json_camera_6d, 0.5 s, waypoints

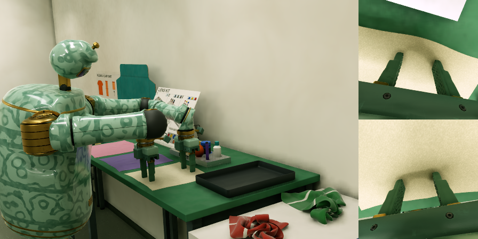R -117 213 1556, 6 98 18, 53 12 -84, 49. L 35 189 1641, 7 98 18, 54 11 -83, 51. Base. Camera 1336, -5 -98 -17
{"right": {"position": [-0.117, 0.213, 1.556], "rotation": [0.844, -0.144, 0.516, 0.533, 0.119, -0.838], "gripper": 0.049}, "left": {"position": [0.035, 0.189, 1.641], "rotation": [0.839, -0.151, 0.523, 0.541, 0.112, -0.834], "gripper": 0.051}, "base": [0.000, 0.000, 0.000]}

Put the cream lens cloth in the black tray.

{"right": {"position": [-0.117, 0.216, 1.556], "rotation": [0.845, -0.144, 0.516, 0.532, 0.119, -0.838], "gripper": 0.042}, "left": {"position": [0.035, 0.193, 1.641], "rotation": [0.839, -0.142, 0.525, 0.540, 0.108, -0.835], "gripper": 0.041}, "base": [0.000, 0.000, 0.000]}
